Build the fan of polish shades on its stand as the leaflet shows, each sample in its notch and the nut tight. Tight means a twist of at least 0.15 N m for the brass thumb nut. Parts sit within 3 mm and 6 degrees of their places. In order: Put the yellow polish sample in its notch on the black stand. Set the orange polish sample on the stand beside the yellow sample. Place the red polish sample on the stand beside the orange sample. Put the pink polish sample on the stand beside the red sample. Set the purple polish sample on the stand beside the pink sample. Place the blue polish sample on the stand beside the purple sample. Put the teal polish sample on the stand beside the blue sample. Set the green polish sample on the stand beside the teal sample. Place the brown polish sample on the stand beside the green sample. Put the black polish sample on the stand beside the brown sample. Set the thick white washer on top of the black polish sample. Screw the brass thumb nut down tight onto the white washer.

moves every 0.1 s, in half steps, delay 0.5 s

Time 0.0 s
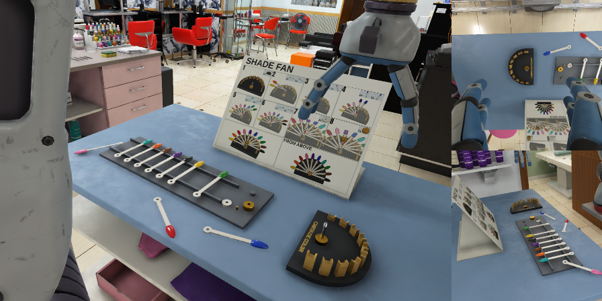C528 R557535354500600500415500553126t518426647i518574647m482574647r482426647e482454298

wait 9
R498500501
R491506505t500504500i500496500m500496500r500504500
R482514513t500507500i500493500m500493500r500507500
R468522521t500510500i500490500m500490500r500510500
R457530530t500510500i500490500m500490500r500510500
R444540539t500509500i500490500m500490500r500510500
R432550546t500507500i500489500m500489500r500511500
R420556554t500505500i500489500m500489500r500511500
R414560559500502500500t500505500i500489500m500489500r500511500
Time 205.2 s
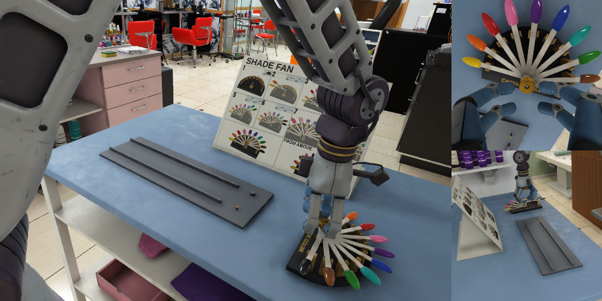C528 R554588357500600500477500403034t518475630i518525630m482525631r482475631e487465323

R500456500
R500470500
R500486500
hold
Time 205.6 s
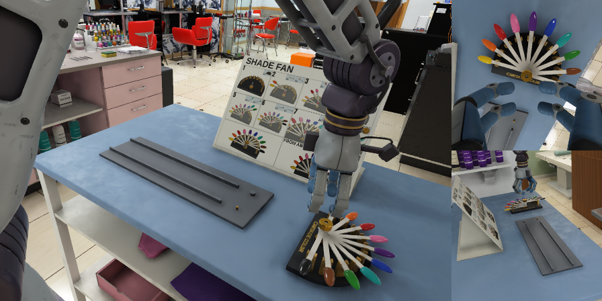C528 R554574357500600500477500403034t518475630i518525630m482525631r482475631e480462320

hold
hold
hold
hold
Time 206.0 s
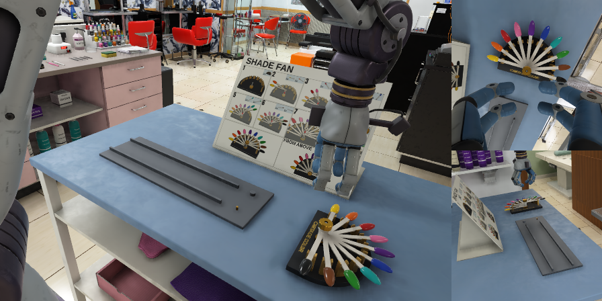C528 R554565357500600500477500403034t518475630i518525630m482525631r482475631e478460319

hold
hold
hold
hold
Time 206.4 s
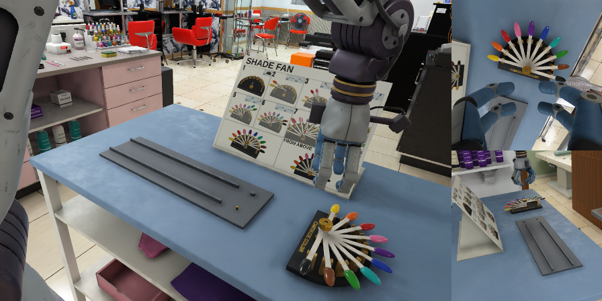C528 R554565357500600500477500403034t518475630i518525630m482525631r482475631e478460319

hold
hold
hold
hold
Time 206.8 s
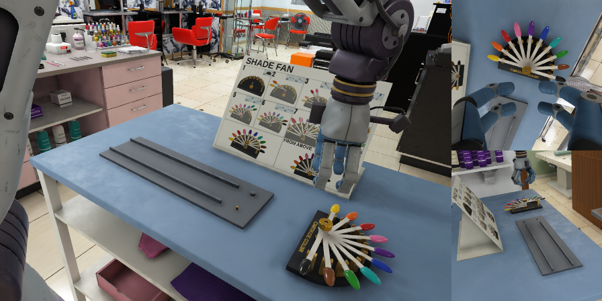C528 R554565357500600500477500403034t518475630i518525630m482525631r482475631e478460319

done
